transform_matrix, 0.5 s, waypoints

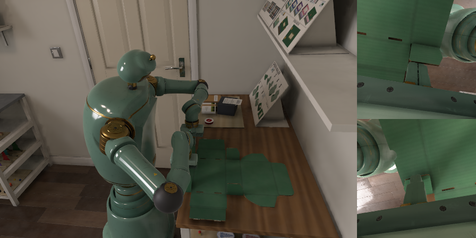R 333 -126 44, 0 12 -99, 100 -3 0, 0. L 344 71 53, 0 -12 -99, -100 5 -1, 0. Base. Camera 485 -971 845, -16 85 -51, 99 15 -7
right matrix: 0.028 1.000 0.001 0.333 0.992 -0.028 0.120 -0.126 0.120 -0.002 -0.993 0.044; gripper: 0.000
left matrix: -0.047 -0.999 0.002 0.344 -0.991 0.047 -0.124 0.071 0.124 -0.008 -0.992 0.053; gripper: 0.000
base: 0.000 0.000 0.000

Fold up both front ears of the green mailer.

right matrix: 0.025 1.000 -0.003 0.334 0.994 -0.025 0.111 -0.125 0.111 -0.006 -0.994 0.041
left matrix: -0.048 -0.999 0.001 0.345 -0.990 0.048 -0.130 0.074 0.130 -0.007 -0.992 0.052; gripper: 0.005
